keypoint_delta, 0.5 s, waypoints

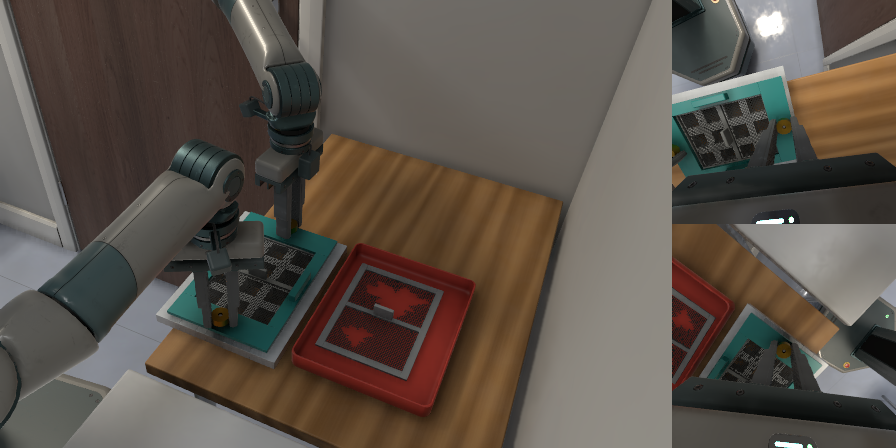R -124 719 599, 0 100 0, -99 0 -10, 25. L -36 719 806, 0 100 0, 48 0 88, 25. Base. Camera 1515, 4 66 75, 100 -6 0

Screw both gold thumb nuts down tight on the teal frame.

R500500500509500512490500487 L501500501496501514505500484 B500500500
